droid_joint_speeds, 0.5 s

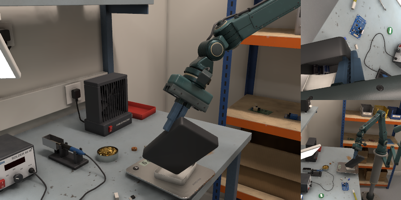R joints -36 18 109 -22 20 90, 359 378 198, 19 56 -81, 59 59 55, 2. Camera 13 953 491, 55 -78 -32, -82 -58 0

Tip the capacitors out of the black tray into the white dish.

[0.59, 0.15, 0.21, -0.74, -0.44, 0.04, 1.00]
